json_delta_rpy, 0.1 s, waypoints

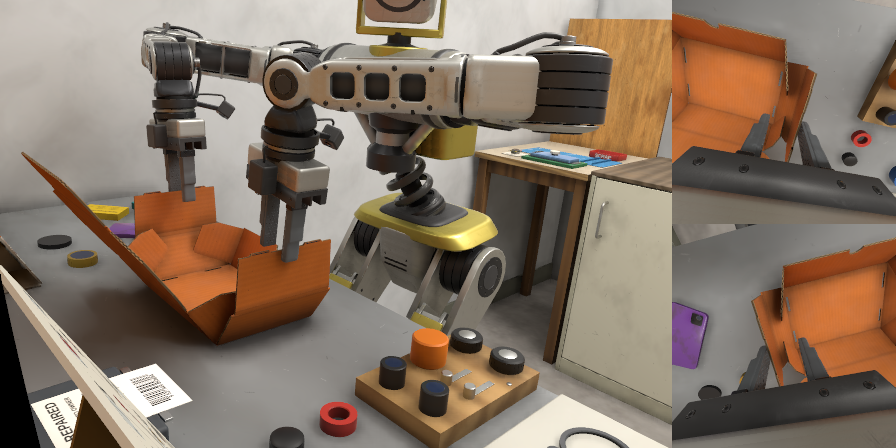R 390 -145 137, 1 11 -99, 6 99 11, 40. L 413 146 137, 0 -12 -99, 7 99 -12, 40. Base. Camera 850 695 391, -67 -68 -30, -73 69 5

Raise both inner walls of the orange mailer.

{"right": {"position": {"x": 2.6, "y": 33.7, "z": 2.7}, "rotation": {"roll": 7.0, "pitch": -0.8, "yaw": -0.1}, "grip": 0.36}, "left": {"position": {"x": -1.6, "y": -34.0, "z": 3.8}, "rotation": {"roll": -6.5, "pitch": 0.7, "yaw": 0.0}}, "base": {"forward": 0.5, "left": 0.0, "turn_left": 0.0}}
